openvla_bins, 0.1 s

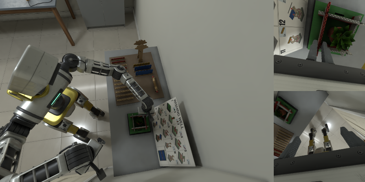R -185 281 605, -4 40 92, -50 78 -37, 110. L 60 186 1035, -3 54 84, -99 10 -10, 13. Base. Camera 1123, 4 -40 -92

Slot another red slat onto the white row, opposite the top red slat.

128 128 128 128 128 128 255 128 123 119 128 127 126 29 128 128 128
